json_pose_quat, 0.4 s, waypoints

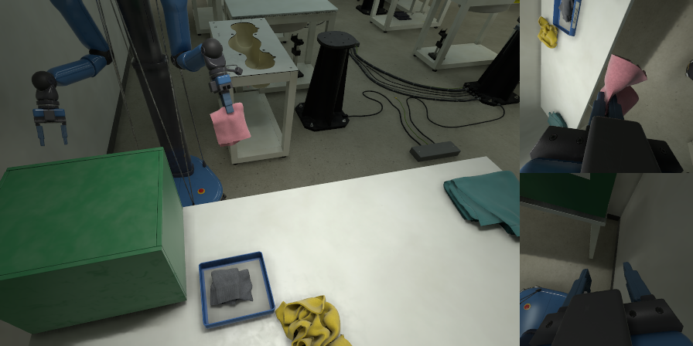R 415 -291 1019, 64 0 -77, 37 -88 31, 60. L 390 376 1101, 53 20 -82, -76 -30 -57, 9. Base. Camera 1317 387 1731, -68 8 -73, 11 99 1
{"right": {"position": [0.415, -0.291, 1.019], "rotation": [0.083, 0.911, 0.234, 0.330], "gripper": 0.060}, "left": {"position": [0.390, 0.376, 1.101], "rotation": [0.244, -0.788, 0.537, -0.172], "gripper": 0.009}, "base": [0.000, 0.000, 0.000]}

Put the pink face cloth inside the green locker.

{"right": {"position": [0.417, -0.290, 1.019], "rotation": [0.084, 0.911, 0.234, 0.329]}, "left": {"position": [0.392, 0.378, 1.100], "rotation": [0.244, -0.788, 0.539, -0.172], "gripper": 0.006}, "base": [-0.071, -0.009, -0.067]}
